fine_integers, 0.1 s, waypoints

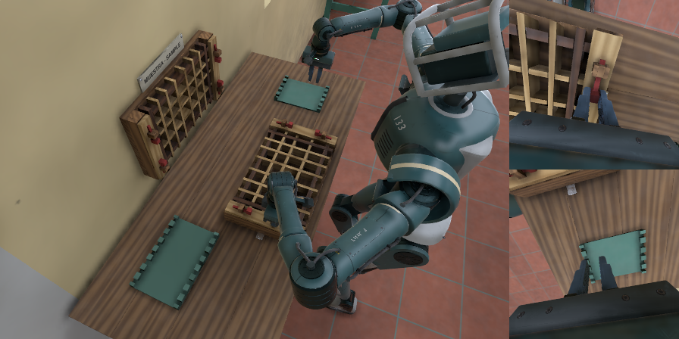R 421 -341 173, 0 0 -100, 100 1 0, 19. L 353 255 85, 0 0 -100, 0 100 0, 15. Base. Camera 235 740 1039, 22 -54 -81, -92 -38 1
42060,-34061,17277,-22123,-22264,-12,1881,35318,25472,8522,-27,-31416,-48,1480,0,0,0

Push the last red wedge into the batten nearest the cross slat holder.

42079,-33995,17304,-22094,-22282,-72,1880,34108,25462,8506,-65,-31395,-54,0,-3,7,0
